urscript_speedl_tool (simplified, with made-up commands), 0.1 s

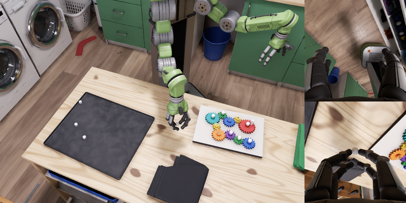R 82 1036 683, 7 97 -25, 96 1 29, 13, tips 18 -14 146, 18 15 146, -18 12 145, -18 -12 145. L 654 1051 1150, 0 100 0, -85 0 -52, 126, tips 18 74 147, 18 -74 147, -18 -74 147, -18 74 147. Base. Camera 1148, -3 78 62, 100 4 0

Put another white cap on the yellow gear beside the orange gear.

right: speedl(in_tool([-0.035, 0.170, 0.002, -0.08, -0.01, -0.30]), a=5)
right: rq_move(255)
right: set_thumb([0.000, 0.000, 0.000])
right: set_index([0.000, 0.000, 0.000])
right: set_middle([0.000, 0.000, 0.000])
right: set_ring([0.000, 0.000, 0.000])
left: speedl(in_tool([0.000, 0.000, 0.000, 0.00, 0.00, 0.00]), a=5)
left: rq_move(0)
left: set_thumb([0.000, 0.000, 0.000])
left: set_index([0.000, 0.000, 0.000])
left: set_middle([0.000, 0.000, 0.000])
left: set_ring([0.000, 0.000, 0.000])
set_base([0.000, 0.000, 0.00])
